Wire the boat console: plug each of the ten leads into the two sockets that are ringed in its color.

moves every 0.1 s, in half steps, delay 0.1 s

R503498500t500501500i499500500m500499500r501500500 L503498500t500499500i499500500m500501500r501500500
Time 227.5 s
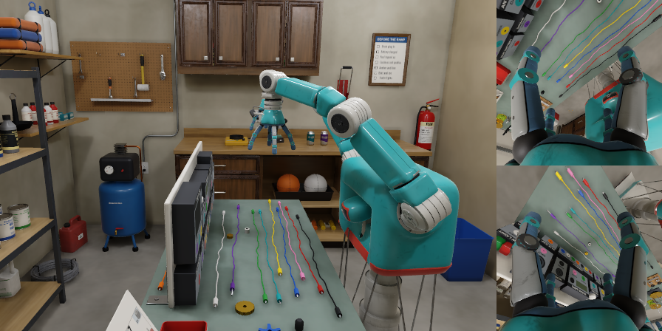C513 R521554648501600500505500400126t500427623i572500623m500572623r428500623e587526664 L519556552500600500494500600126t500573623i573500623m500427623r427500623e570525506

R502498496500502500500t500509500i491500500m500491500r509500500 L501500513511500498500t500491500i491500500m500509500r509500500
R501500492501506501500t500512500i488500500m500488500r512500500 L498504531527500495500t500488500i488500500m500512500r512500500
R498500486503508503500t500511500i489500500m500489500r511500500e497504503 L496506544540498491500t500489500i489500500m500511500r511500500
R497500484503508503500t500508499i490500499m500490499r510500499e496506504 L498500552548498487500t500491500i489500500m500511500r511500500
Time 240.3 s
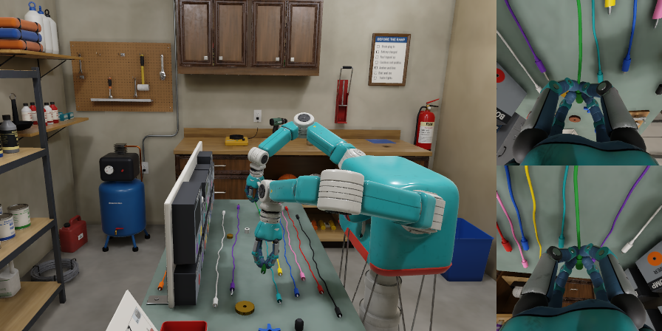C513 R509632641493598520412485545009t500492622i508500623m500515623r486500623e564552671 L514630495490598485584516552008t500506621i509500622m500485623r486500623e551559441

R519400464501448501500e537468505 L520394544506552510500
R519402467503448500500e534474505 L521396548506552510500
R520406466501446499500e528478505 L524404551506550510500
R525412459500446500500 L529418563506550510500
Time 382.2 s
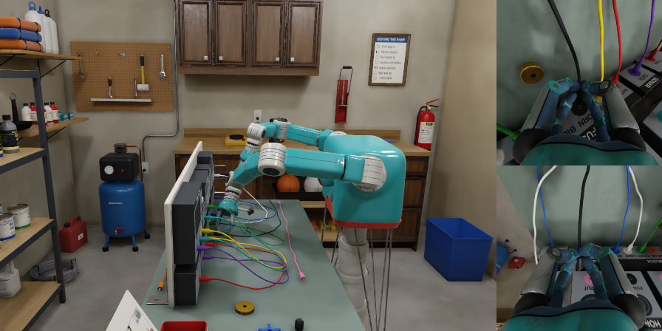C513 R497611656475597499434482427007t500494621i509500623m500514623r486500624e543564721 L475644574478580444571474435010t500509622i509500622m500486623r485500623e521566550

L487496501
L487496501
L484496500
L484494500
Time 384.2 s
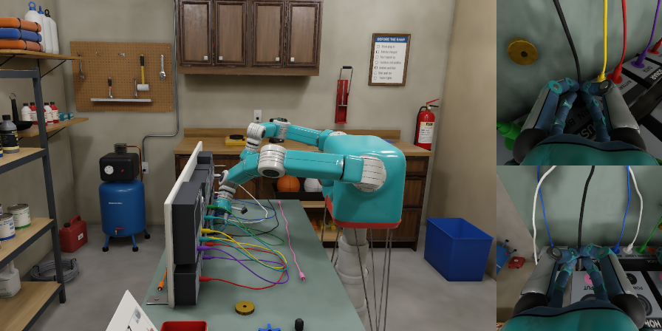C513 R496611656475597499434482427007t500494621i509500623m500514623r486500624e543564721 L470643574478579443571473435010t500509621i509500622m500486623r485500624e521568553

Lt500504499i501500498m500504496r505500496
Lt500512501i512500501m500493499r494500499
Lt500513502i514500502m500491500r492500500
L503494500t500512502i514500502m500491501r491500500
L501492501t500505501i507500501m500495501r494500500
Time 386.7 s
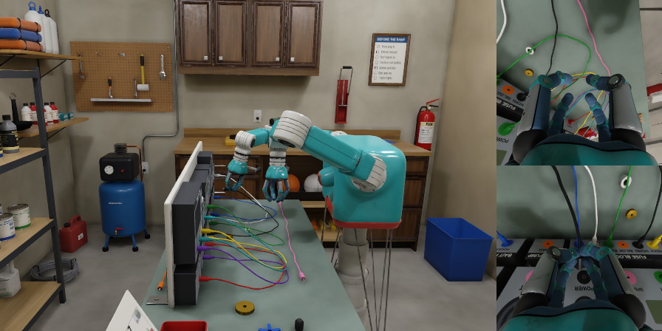C513 R484615620476597499434483427007t500494621i509500623m500514623r486500624e530567684 L529611580498599486596506529032t500523623i523500623m500477623r478500623e533536519

R489504494 L526492493507484502500
R493500498 L511494498504492502500
hold
hold
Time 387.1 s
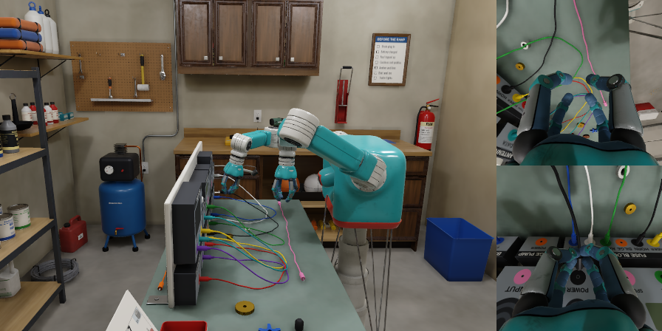C513 R480617617475597499434483427007t500494621i509500623m500514623r486500624e530568680 L535610579497600493590505543032t500523623i523500623m500477623r478500623e537534513

L503498500
R503498500
hold
hold
hold
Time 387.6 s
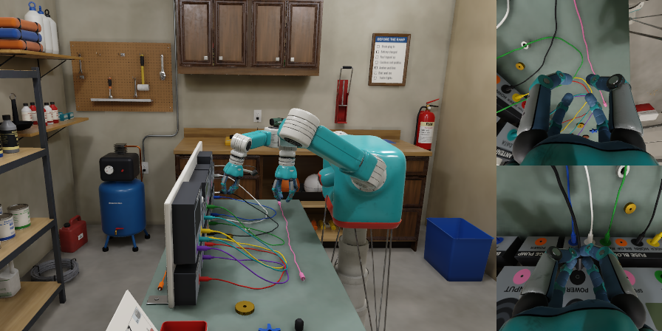C513 R480617617475597499434482427007t500494621i509500623m500514623r486500624e530568680 L535610579497600494590505543032t500523623i523500623m500477623r478500623e537534513

R499496501
R493496501
R487498501
R483498502500502497500
R480498502
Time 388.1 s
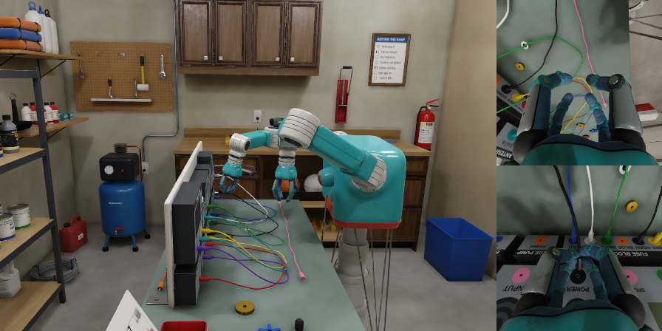C513 R478617617475597499434482427007t500494621i509500623m500514623r486500624e530568679 L535610579497600494590505543032t500523623i523500623m500477623r478500623e537534513

R480496502
R484496500
R489496499500500500500
R487496501
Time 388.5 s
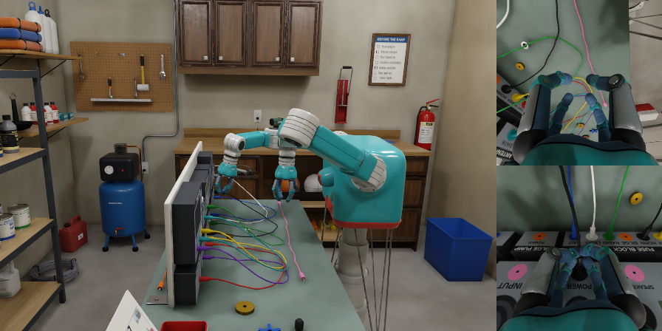C513 R474617618476597500434484427007t500494621i509500623m500514623r486500624e530568675 L535610579497600493590505543032t500523623i523500623m500477623r478500623e537534513

R486494499
R486492499
R484490500
R482490500 L500498500
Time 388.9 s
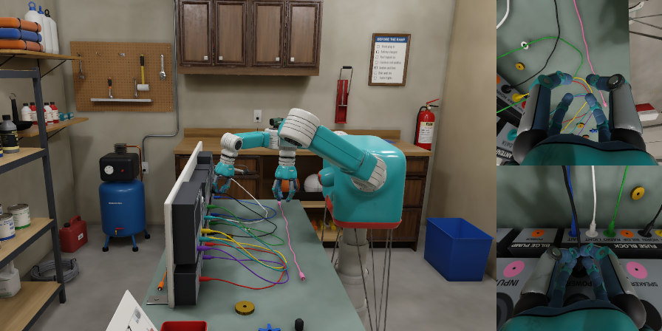C513 R471617617477597500433484427007t500494621i509500623m500514623r486500624e530568672 L535610579497600493590505543032t500523623i523500623m500477623r478500623e537534513

R479490500
R476490500
R480492502
R482492500
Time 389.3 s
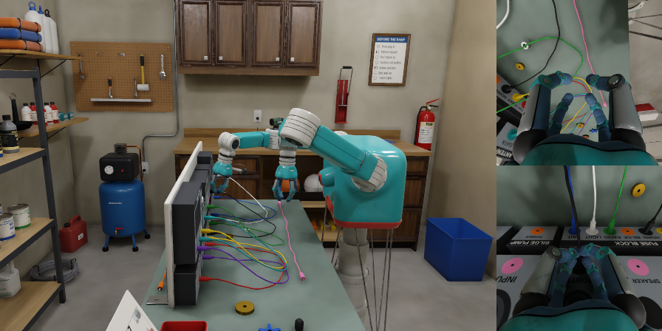C513 R469616617479598500433485427007t500494621i509500623m500514624r486500624e531568668 L535610579497600493590505543032t500523623i523500623m500477623r478500623e537534513

hold
hold
R490494501
R497494500
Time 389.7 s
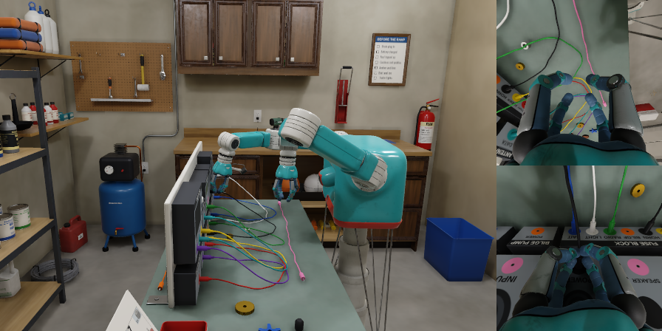C513 R469616617479598500433486427007t500494621i509500623m500514624r486500624e531568668 L535610579497600493590505543032t500523623i523500623m500477623r478500623e537534513

R503496500
R506496500
hold
hold
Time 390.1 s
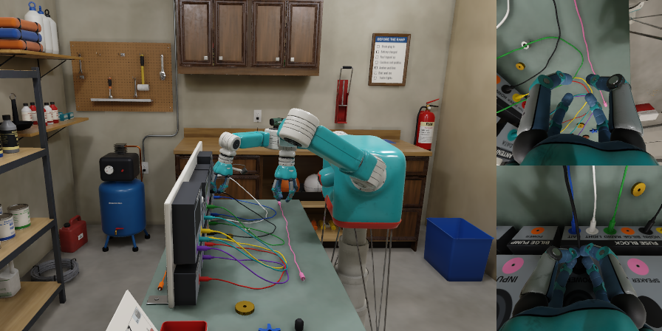C513 R469616617477597500433484427007t500494621i509500622m500515624r486500624e530568671 L535610579498600494590505543032t500523623i523500623m500477623r478500623e537534513

R503496500500500500500r527500482
Rt500506495i484500489m500481488r519500487
Rt500494500i500500497m500495496r504500495
Rt500485502i512500500m500506499r493500499
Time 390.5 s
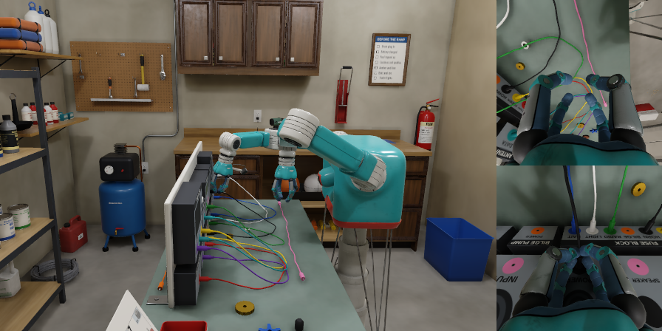C513 R469616617477597500433484427008t500493621i509500622m500515624r486500624e530568671 L535610579498600494590505543032t500523623i523500623m500477623r478500623e537534513

Rt500484503i514500501m500508500r491500500
Rt500485503i514500502m500509500r491500501
R503492500t500495501i507500502m500506501r494500501
R504488499m500502500r498500500
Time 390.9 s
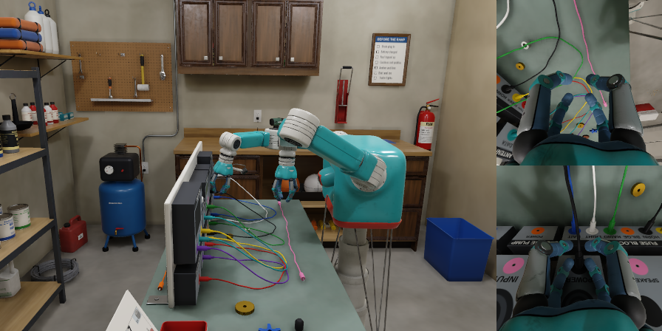C513 R470616617477597500433484427031t500477623i522500623m500522623r478500623e530568671 L535610579497600494590505543032t500523623i523500623m500477623r478500623e537534513

R513480499500502500500
R525474502500504500500i499500500r501500500e499482517
R548470503499510499500e499478533
R571472504499518499500e501482547
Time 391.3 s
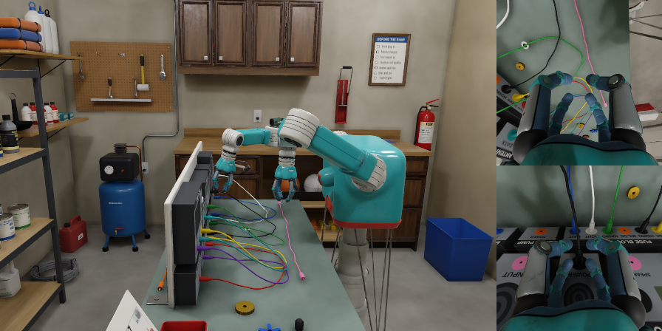C513 R473612617477597500431484429032t500477623i523500624m500523623r477500623e530566673 L535610579497600494590505543032t500523623i523500623m500477623r478500623e537534513

R589476512497530500500e502484557
R601484523497540497500e505486560
R600494537495550494500 L501498501
R593496548495556494500
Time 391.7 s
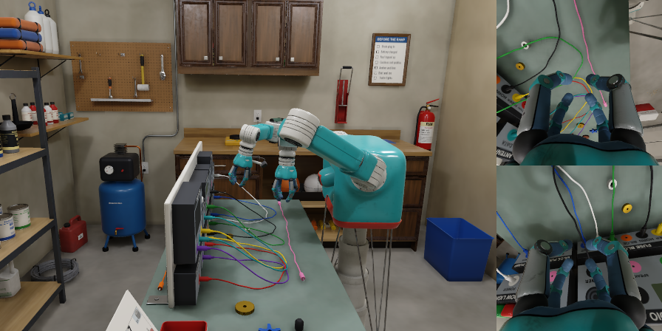C513 R494608622479598504416484449032t500477623i522500624m500523623r478500623e531562685 L535610579497600494590505543032t500523623i523500623m500477623r478500623e537534513

R587500553495558494500
R587502556495562494500
R586502558495562494500
R584500559495562494500
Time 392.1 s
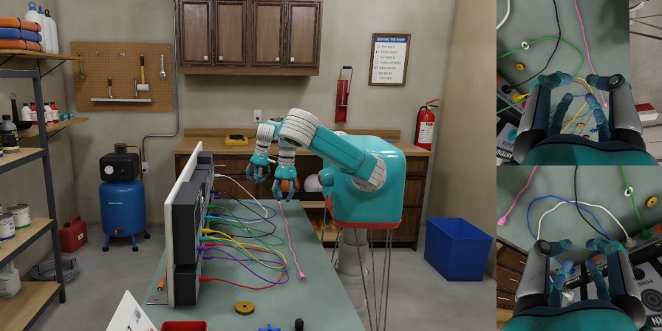C513 R513608634486599507401487491032t500477623i522500624m500523623r478500623e533562699 L535610579498600494590505543032t500523623i523500623m500477623r478500623e537534514

R584502559493560493500
R583502557493560493500e530492564
R575502551496554493500e529492557
R565500544498546494500
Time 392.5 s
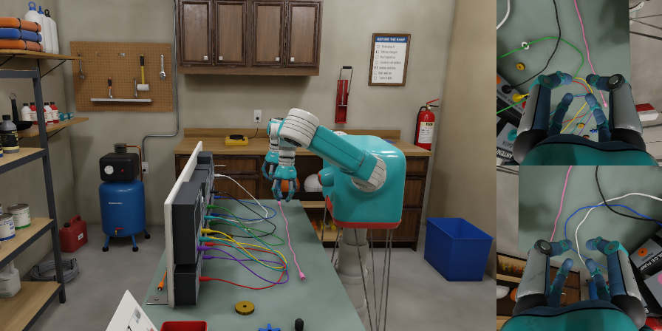C513 R531609647495600508407492536032t500477623i522500624m500523623r478500623e539562713 L535610579498600494590505543032t500523623i523500623m500477623r478500623e537534514

R546500531497534497500
R529498517499520499500 L500498500
R515498508499510499500
hold
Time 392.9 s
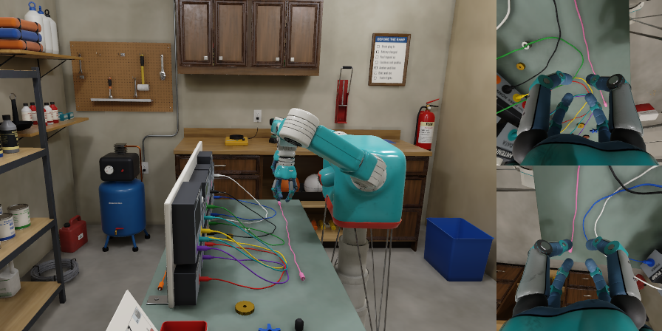C513 R540610653498600507417495555032t500477623i522500624m500523623r478500623e543561721 L535610579497600494590505543032t500523623i523500623m500477623r478500623e537534514

hold
hold
R500494500 L501494499
R500486500e499490499 L501486499e497498500
R501476499e500478497 L503476500e493494498
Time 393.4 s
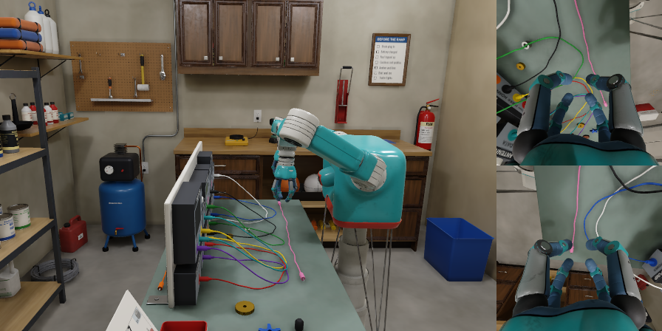C513 R540610654499600507417495556032t500477623i522500624m500523623r478500623e544561722 L534610579498600493590505543032t500523623i523500623m500477623r478500623e537534513

R501466499e501468499 L503468500e492486497
R503458500e501462499 L503458500e495478497
R503450500e501456499 L501448499e496472496
R503444500e501452499 L501444499e497470497
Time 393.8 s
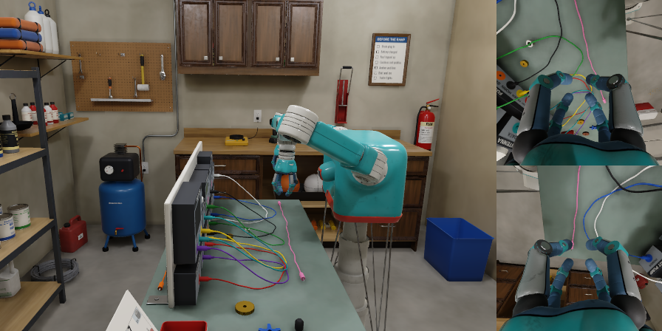C513 R540602653499600507417495556032t500477623i522500624m500523623r478500623e544554722 L535603579497600494590505543032t500523623i523500623m500477623r478500623e535530513

R500448500e501454499 L503448500e496468498
R500450500e501454499 L503452500e497466500
R503454500e501458499 L500454500e497466500
R503456500e501458499 L500456500e497468500
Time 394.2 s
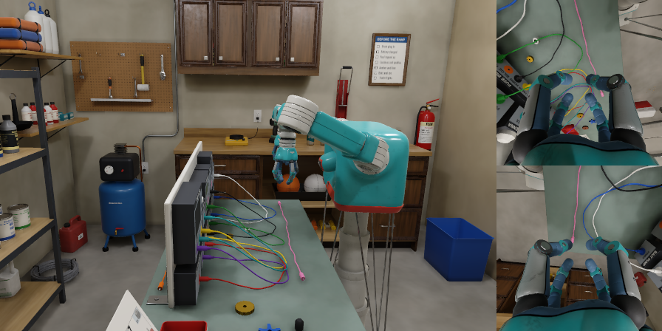C513 R540591653499600507417495556032t500477623i522500624m500523623r478500623e545544722 L535591579497600494590505543032t500523623i523500623m500477623r478500623e535523512

R503460500e500462500 L503460500e496470501
R500456500e500460500 L503456500e497468500
R500452500e500458497 L501452499e497466500
R503454500e499458499 L501454499e497466500
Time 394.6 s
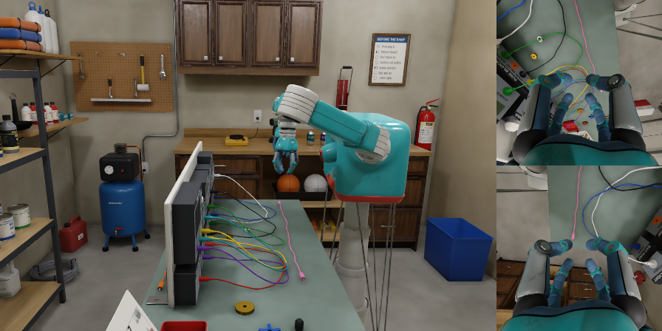C513 R540582653499600507417495556032t500477623i522500624m500523623r478500623e545534722 L535582579497600493590505543032t500523623i523500623m500477623r478500623e534516511

R503454500e500456500 L500454500e497466500
R503458500e500460500 L501458501e496468501
R503456500e499458499 L503456500e497468500
R501456499e499458499 L501454499e497468500
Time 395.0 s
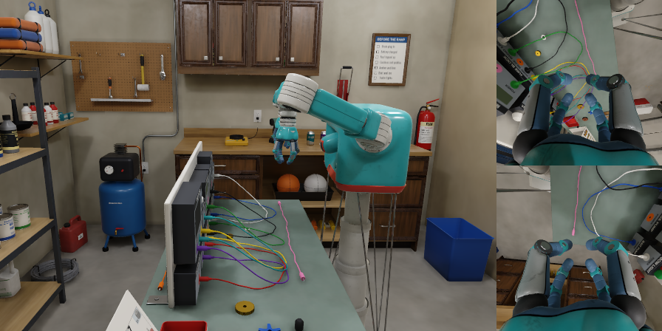C513 R540572653499600507417495556032t500477623i522500624m500523623r478500623e545525722 L534573579497600493590505543032t500523623i523500623m500477623r478500623e534508511

R501456499e499460499 L501456499e497468500
R503458500e499462499 L503458500e496470501
R501462501e500464500 L503462500e493474501
R501472501e499470499 L503472500e493482501
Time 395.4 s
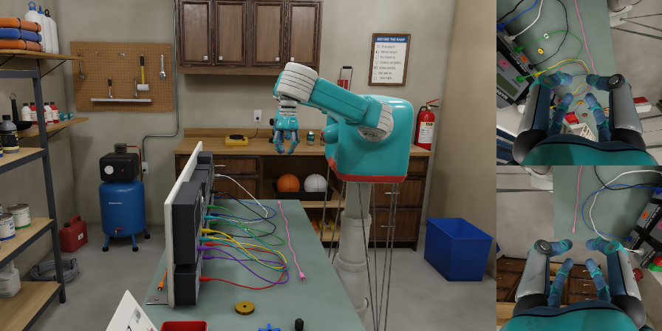C513 R540563653499600507417495556032t500477623i522500624m500523623r478500623e545516721 L535563579498600493590505543032t500523623i523500623m500477623r478500623e533501511

R501484499 L501484499e494496500
Le497504500
hold
hold
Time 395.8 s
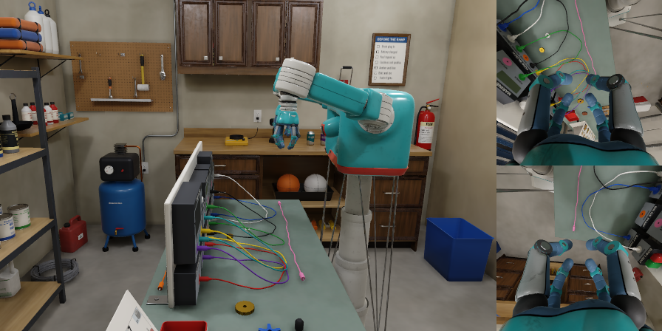C513 R540560653499600507417495556032t500477623i522500624m500523623r478500623e545512721 L535560579498600493590505543032t500523623i523500623m500477623r478500623e532499510

hold
L503496500 B499500499
R503496500 B497500493
B493500483
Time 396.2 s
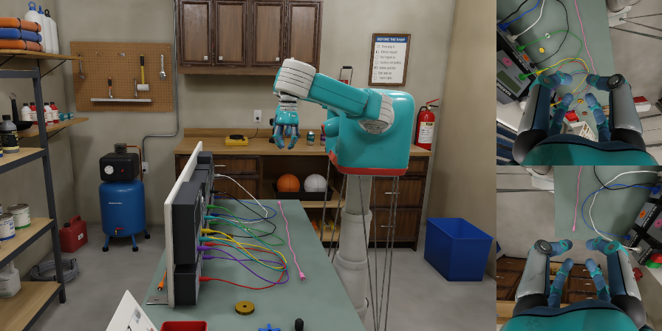C513 R540559653499600507417495556032t500477623i522500624m500523623r478500623e545512721 L535560579498600493590505543032t500523623i523500623m500477623r478500623e532499510

B488500471
B484499462
R507496502 L506496500 B480498453
L501496501 B477497443
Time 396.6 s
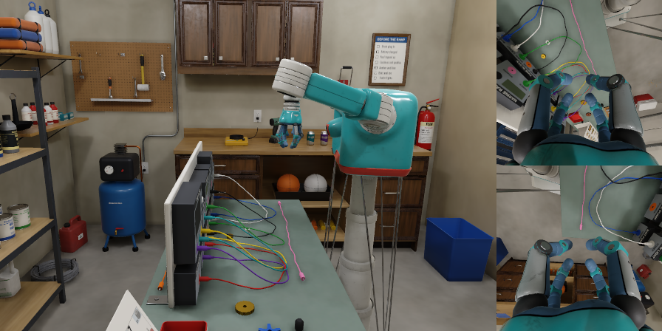C513 R550559658499600507422495563032t500477623i522500624m500523623r478500623e557512724 L538559584497600494593505536032t500523623i523500623m500477623r478500623e530499515

B474497430
B471496418
L500498500 B468496407
R504496499 L503498500 B468495400
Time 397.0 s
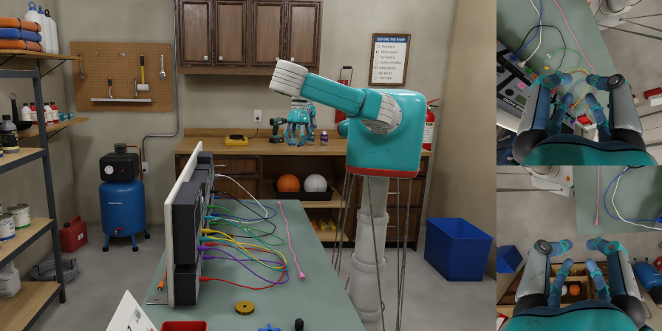C513 R570559664500600507433495574032t500477623i522500624m500523623r478500623e585512728 L547559592496600494598505521032t500523623i523500623m500477623r478500623e529499525

R503496500 B467493396
B466492392
B467490392
R501498499 B469488394
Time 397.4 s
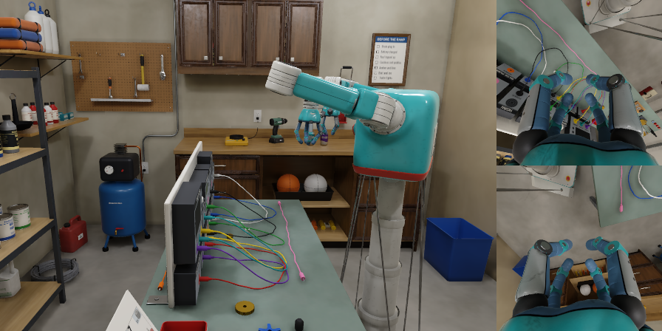C513 R598559668502600507451495587032t500477623i522500624m500523623r478500623e627512727 L559559604495600495600505498032t500523623i523500623m500477623r478500623e526499542

B470487396
L499498501 B471486398
B473484404
B475482411
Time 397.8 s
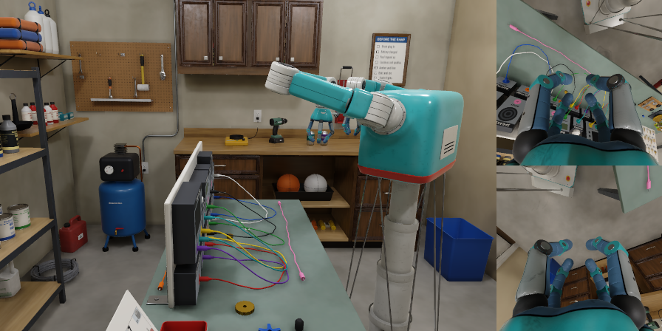C513 R624559667503600506471495596032t500477623i522500624m500523623r478500623e666512718 L572559613494600496597505477032t500523623i523500623m500477623r478500623e527499560

B478480418
B481479427
R497498503 B484478434
B488477444
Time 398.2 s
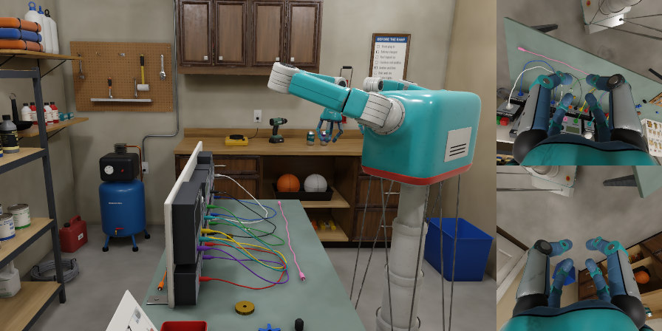C513 R641559663504600506485495599032t500477623i522500624m500523623r478500623e692512707 L582559617493600497593505463032t500523623i523500623m500477623r478500623e529499572

B493476456
R499498501 L499498501 B497474470
B502474482
R497498500 L497498500 B509473485
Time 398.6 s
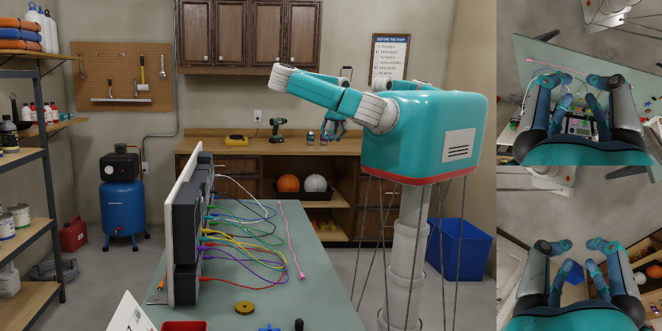C513 R650559663505600505496495600032t500477623i522500624m500523623r478500623e706512700 L587559623493600498588505453032t500523623i523500623m500477623r478500623e530499584

B516472488
B522471485
B528471474
B533470464
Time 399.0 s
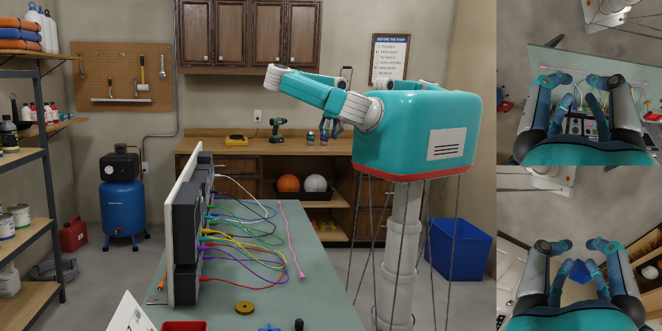C513 R655559671505600505507495600032t500477623i522500624m500523623r478500623e715512701 L587559639493600499582505443032t500523623i523500623m500477623r478500623e527499604

B537469457
B541468451
B544466446
B546465443
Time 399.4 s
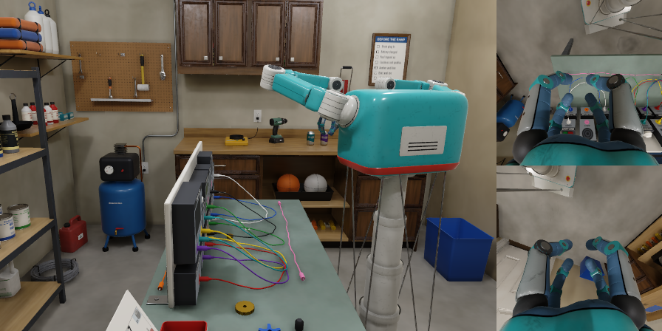C513 R663559686506600504526495596032t500477623i522500624m500523623r478500623e727512704 L590559668493600500570505429032t500523623i523500623m500477623r478500623e525499643

B547463443
R503498500 L503498500 B546461445
B544460448
B542458452
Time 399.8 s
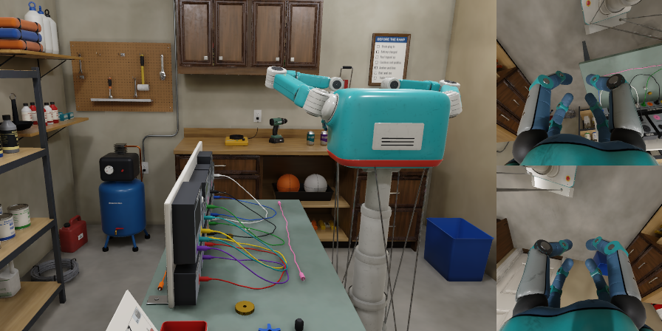C513 R677559703507600502548495587032t500477623i522500624m500523623r478500623e743512704 L602559702493600502551505414032t500523623i523500623m500477623r478500623e532499692

B538456459
B533454467
B529452476
B525451485
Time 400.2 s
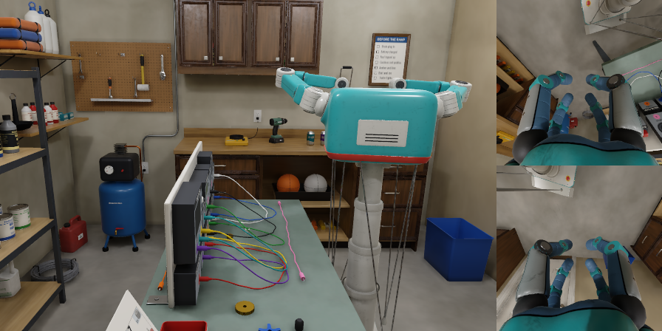C513 R690559713507600500564495577032t500477623i522500624m500523623r478500623e756512701 L616560726494600503534505406032t500523623i523500623m500477623r478500623e546499732

L498496494 B520449495
R498496494 B515448505
B510447515
B511447526
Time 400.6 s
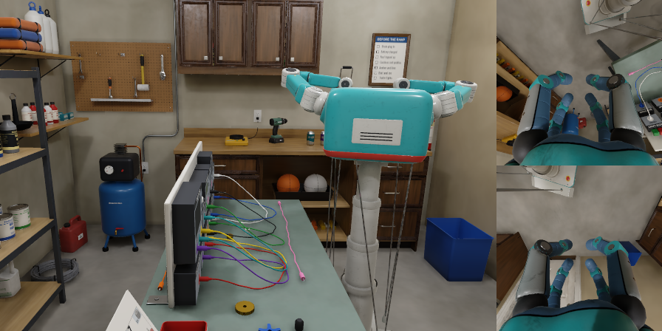C513 R695559716507600500569495572032t500477623i522500624m500523623r478500623e761512699 L622559734494600503528505404032t500523623i523500623m500477623r478500623e555499748

B518448529
L500500500 B527449544
R502502511 B536450562
B544452575
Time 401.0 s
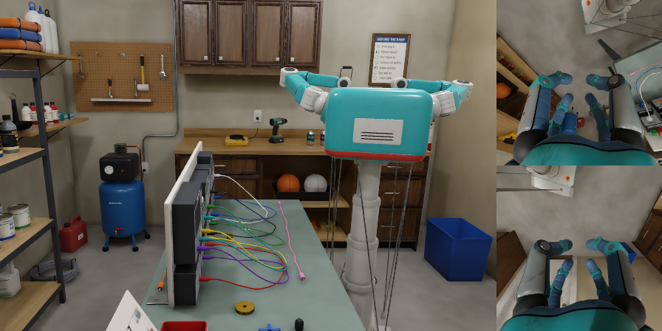C513 R694559724507600501566495575032t500477623i522500624m500523623r478500623e761511709 L620559739494600504532505405032t500523623i523500623m500477623r478500623e553499751

B551454586
L499496499 B556457592
R499498501 B561461598
B566465604
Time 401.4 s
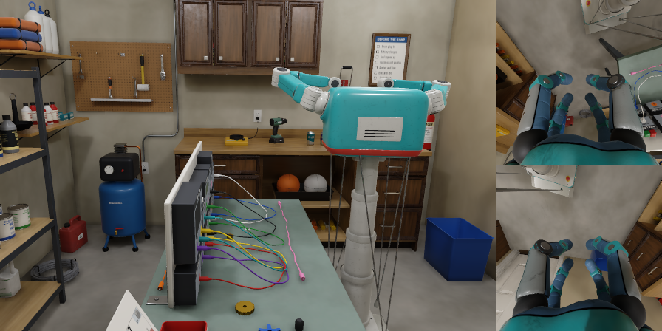C513 R685559752507600502552495585032t500477623i522500624m500523623r478500623e754512745 L610559754493600503547505412032t500523623i523500623m500477623r478500623e543499754

L496500504 B568468608
B568471610
L499498499500498500500 B567475606
B563479600
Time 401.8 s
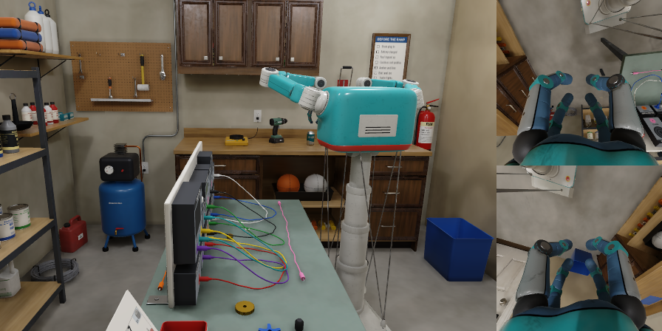C513 R665559787506600503531495595032t500477623i522500624m500523623r478500623e735512796 L592559771493600501567505426032t500523623i523500623m500477623r478500623e527499755

B558482595
R499498499 B552485589
B545488581
B537491572
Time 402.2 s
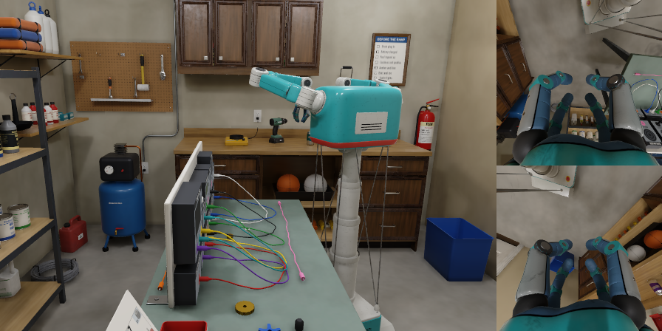C513 R643559814505600504511495599032t500477623i522500624m500523623r478500623e709512837 L574560784493600499581505441032t500523623i523500623m500477623r478500623e514499755

B528493562
B519495551
B509497538
L503496495500502500500 B503498520
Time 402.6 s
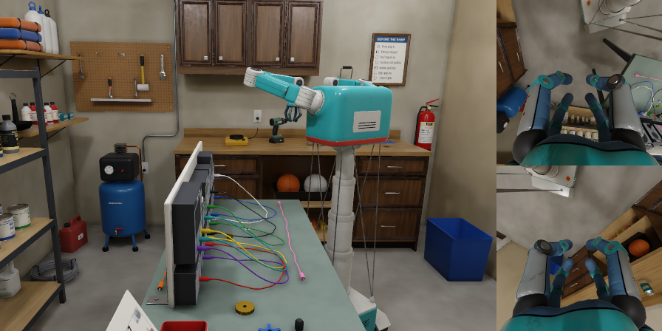C513 R628560825505600505499495600032t500477623i522500624m500523623r478500623e689512858 L564560787493600498587505451032t500523623i523500623m500477623r478500623e507499751

B503500509
R506496498 B508500510
R501498501 B513501515
B517501523
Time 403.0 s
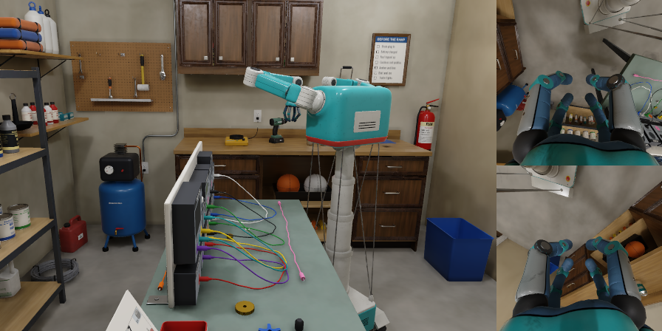C513 R626559827505600505497495600032t500477623i522500624m500523623r478500623e684511863 L562559787493600498588505453032t500523623i523500623m500477623r478500623e505499749

B522502529
R500498497 B527503534
B532504537
B536506537
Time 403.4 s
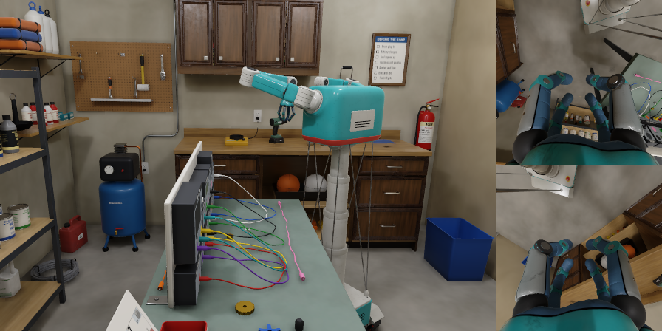C513 R614559835504600506489495599032t500477623i522500624m500523623r478500623e671512874 L554559791493600497591505460032t500523623i523500623m500477623r478500623e500499749

B541506540
B545507538
B549508535
L499498499 B552509533
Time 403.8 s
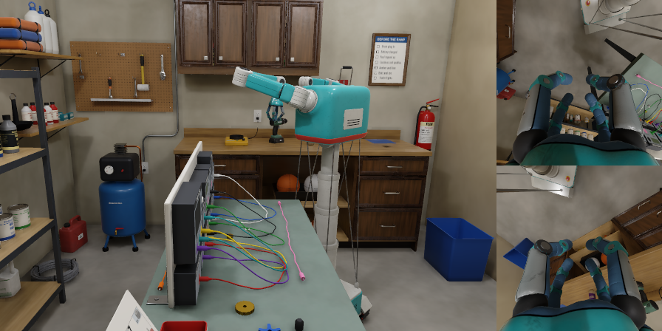C513 R590559847503600506474495596032t500477623i522500624m500523623r478500623e642512893 L537559794494600496596505474032t500523623i523500623m500477623r478500623e491499745

B554510533
B557510535
B561512536
B565513538
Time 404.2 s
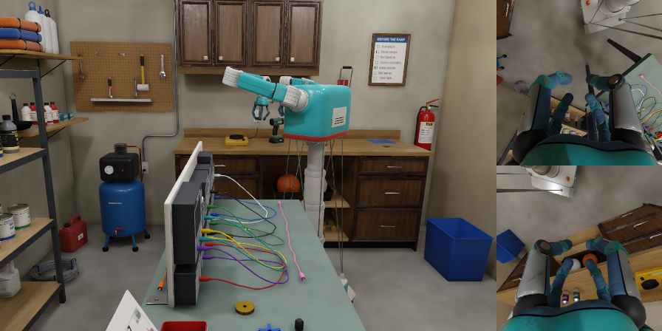C513 R559559859502600506458495591032t500477623i522500624m500523623r478500623e603512913 L515559797495600495599505490032t500523623i523500623m500477623r478500623e479499741

B568514542
R496498498 B569514546
B569515546
B571516544
